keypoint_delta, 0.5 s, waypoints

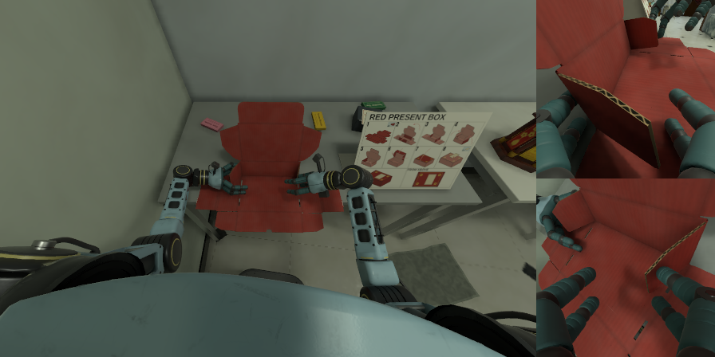R 103 573 338, -65 69 33, 72 41 56, 62, tips 19 -38 131, 19 40 131, -19 38 131, -19 -38 131. L -107 625 392, 94 31 16, 17 -2 -98, 89, tips 19 53 131, 19 -53 131, -19 -54 131, -19 53 131. Base. Head 8 58. Camera 1432, 0 85 53, 100 0 0

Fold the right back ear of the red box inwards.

R490489498505505504499500499t500500500i500496500m500500500r500499500 L501508497496506517501499488t500499500i500508501m500500501r500496501 B500500500
